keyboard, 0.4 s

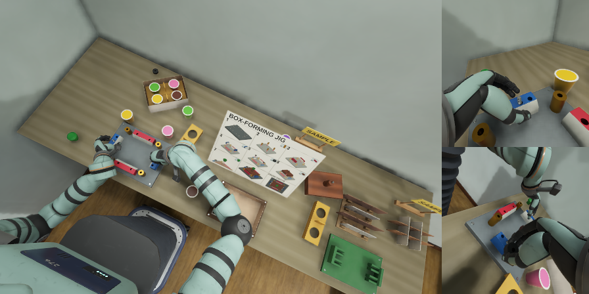R -144 870 207, 0 100 0, -96 0 27, 19, tips 13 22 105, 19 52 105, 4 55 105. L -355 910 302, 28 78 56, 90 -1 -45, 39, tips 12 -13 104, 17 -64 105, 4 -66 105. Base. Camera 964, 10 95 30, 99 -11 0

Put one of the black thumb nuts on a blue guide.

R> a30 f7 w12 q5 x15 thumb 1 4 -2 index 0 -2 0 middle 0 -2 -1 L> a26 r40 w13 q1
